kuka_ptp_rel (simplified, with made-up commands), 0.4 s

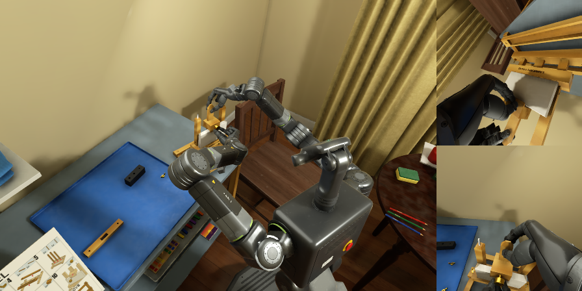R joints 90 10 -39 78 44 -85 54, 654 1 297, 14 47 -87, 99 -2 15, 4, tips 16 36 124, 26 54 126, 10 56 125, -11 42 56, -22 42 51. L joints 133 19 -125 113 24 -45 -6, 597 0 217, 100 7 -1, -5 82 58, 3, tips 23 -39 123, 23 -53 124, 7 -62 126, -10 -43 56, -22 -42 51. Torso joints 196. Base. Camera -172 621 1137, 54 -44 -72, -58 -81 7

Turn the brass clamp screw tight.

R: PTP_REL {A1 0.01, A2 -0.06, A3 -0.02, A4 -0.26, A5 0.01, A6 0.13, A7 -0.12}
R: GRIP(0.0)
R: SET_thumb({thumb_x -1.0, thumb_y -0.2, thumb_z 0.1})
R: SET_middle({middle_x -0.8, middle_y -1.5, middle_z -1.2})
L: PTP_REL {A1 -0.09, A2 -0.02, A3 -0.03, A4 -0.19, A5 -0.01, A6 0.15, A7 -0.04}
L: GRIP(31.2)
L: SET_thumb({thumb_x -3.1, thumb_y 24.0, thumb_z 3.4})
L: SET_index({index_x 1.4, index_y -17.0, index_z 2.2})
L: SET_middle({middle_x 0.7, middle_y -15.3, middle_z 3.1})
L: SET_ring({ring_x 0.1, ring_y 2.4, ring_z 5.0})
L: SET_little({little_x 0.7, little_y 3.0, little_z 6.7})
